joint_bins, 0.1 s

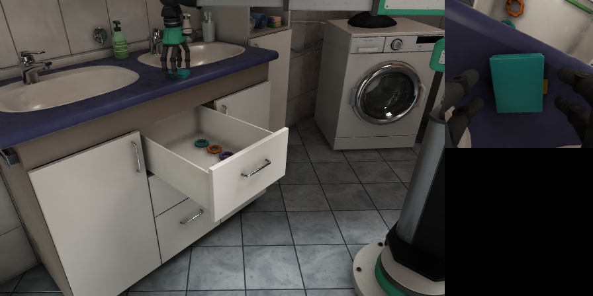R joints 61 225 261 -1 -90 -87, 512 -846 340, -2 -1 -100, 90 44 -2, 85, tips 18 -51 147, 18 50 146, -18 50 146, -18 -51 147. Torso joints 846. Camera 1246 145 688, -60 -63 -49, -71 70 -3

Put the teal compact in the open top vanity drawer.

128 128 128 129 128 128 172 128 128 128 128 128 128 128 128 128 128 128 128 128
